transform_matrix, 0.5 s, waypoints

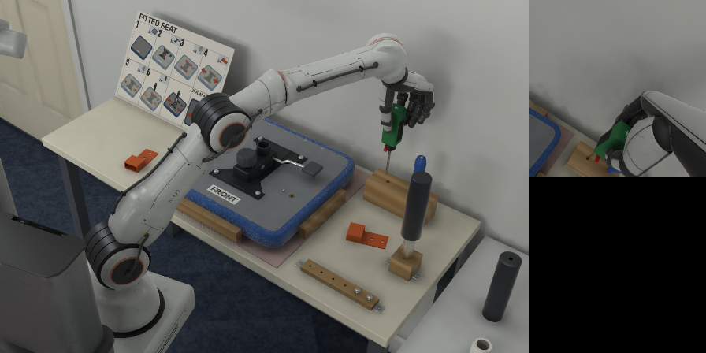R 731 -418 273, 0 0 -100, 96 -28 0, 36, tips 22 39 176, 29 96 178, 5 96 178, -18 89 173, -39 92 155. Base. Camera -749 -687 1298, 71 30 -64, 40 -92 0
matrix: 0.275 0.961 0.003 0.731 0.961 -0.275 -0.002 -0.418 -0.001 0.003 -1.000 0.273; gripper: 0.036; thumb: 0.022 0.039 0.176; index: 0.029 0.096 0.178; middle: 0.005 0.096 0.178; ring: -0.018 0.089 0.173; little: -0.039 0.092 0.155
base: 0.000 0.000 0.000

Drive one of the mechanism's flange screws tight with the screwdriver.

matrix: 0.255 0.967 0.021 0.733 0.967 -0.255 0.006 -0.227 0.011 0.019 -1.000 0.277; gripper: 0.021; thumb: 0.024 0.071 0.166; index: 0.029 0.075 0.172; middle: 0.006 0.083 0.174; ring: -0.018 0.090 0.173; little: -0.039 0.093 0.155
